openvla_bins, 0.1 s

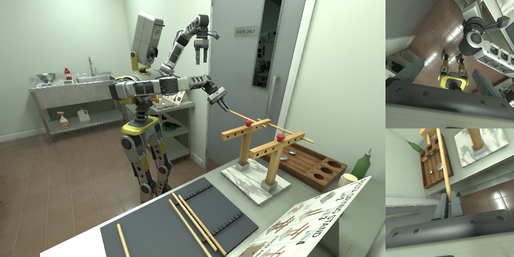R 202 -114 1038, 61 79 -4, -78 58 -24, 9. L 54 -403 1065, 0 90 44, -40 40 -83, 110. Base. Camera 602, 0 -90 -44

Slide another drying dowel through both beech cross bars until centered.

134 132 119 128 128 128 0 128 128 128 128 128 128 255 128 128 128
